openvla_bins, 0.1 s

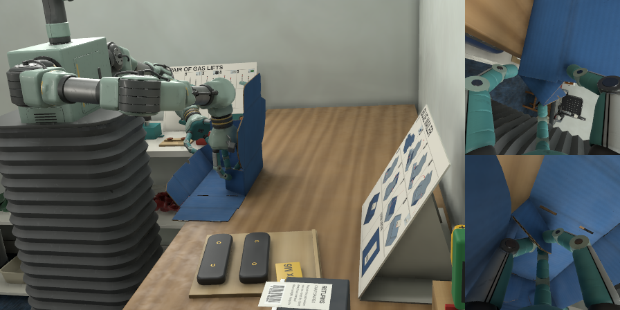R -5 56 1565, 14 92 37, -94 1 33, 0, tips 0 -5 146, 10 2 143, -5 3 146. L -75 -25 1806, 38 64 -67, 48 -75 -45, 81, tips 0 48 147, 42 -25 147, -42 -24 146. Base. Camera 583, -9 -95 -30

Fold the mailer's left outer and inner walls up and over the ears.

128 128 128 127 128 126 64 128 128 128 128 128 128 128 128 128 132 127 125 129 131 128 147 128 128 128 128 128 128 128 128 128 128 128 128
